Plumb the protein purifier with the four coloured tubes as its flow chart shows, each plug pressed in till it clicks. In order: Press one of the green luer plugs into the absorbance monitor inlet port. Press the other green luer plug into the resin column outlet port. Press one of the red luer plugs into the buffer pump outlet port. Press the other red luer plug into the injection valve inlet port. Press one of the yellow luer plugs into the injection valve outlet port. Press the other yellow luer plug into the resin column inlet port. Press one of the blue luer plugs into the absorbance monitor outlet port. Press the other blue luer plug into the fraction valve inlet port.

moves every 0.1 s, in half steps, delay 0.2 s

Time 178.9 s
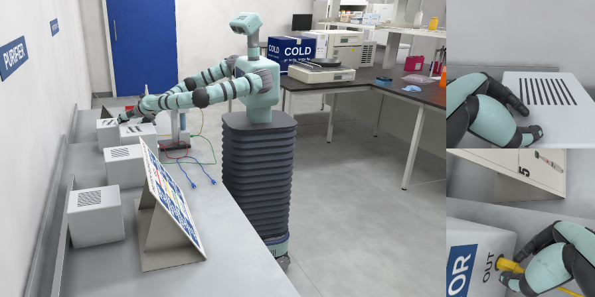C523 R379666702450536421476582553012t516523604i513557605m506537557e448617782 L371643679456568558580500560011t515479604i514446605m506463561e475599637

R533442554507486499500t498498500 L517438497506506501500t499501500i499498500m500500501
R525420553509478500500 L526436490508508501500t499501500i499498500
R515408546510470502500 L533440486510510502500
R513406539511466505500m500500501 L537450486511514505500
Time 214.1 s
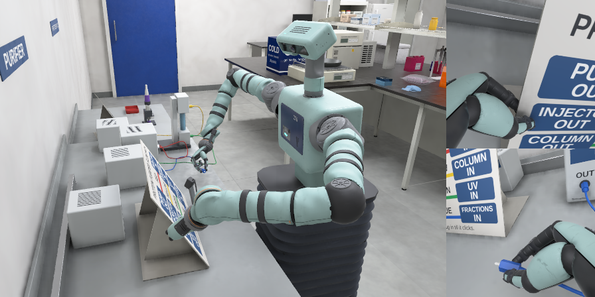C523 R477663581540550423408527470002t513530605i513551606m505537553e511581658 L471642450492556582574448543000t513464604i515454606m506462553e564592408

R483496417512520473500t501512496i502488496 L520498446
R491496423513524475500t501513495i502487495m500500499 L522496446
R499494436513526477500t502514495i502485495 L522496446
R502494448510528478500t502516494i503484494 L520496446
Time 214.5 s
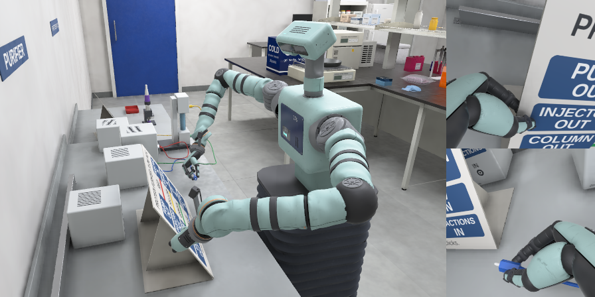C523 R472663563539548422414549487001t513530605i513551606m506537553e499580648 L475642438492556582574448543000t514465605i515455606m506462553e569591406

R504492462507530479500 L519496449
R505490474505530480500 L520496452
R505492485502532481500 L519496454
R506494492502532481500 L517496457
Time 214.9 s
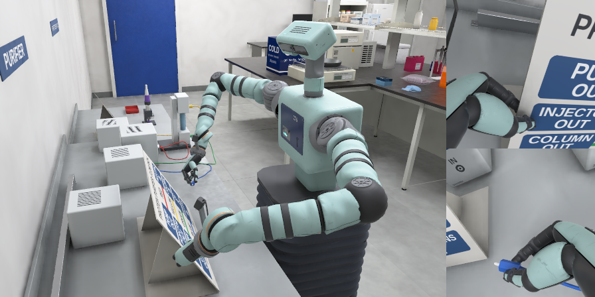C523 R472661554529547417423563508001t513531605i514551606m506537552e496584645 L479642426492556582574448543000t514465605i515455606m506462553e573590406

R508498497498530479500 L515496463
R509502500497528479500t502513495i501487495 L513498466
R510504502497526479500t501509497i500491497 L512498473
R512504503498522481500t501507498i500493498m500500501 L509496480
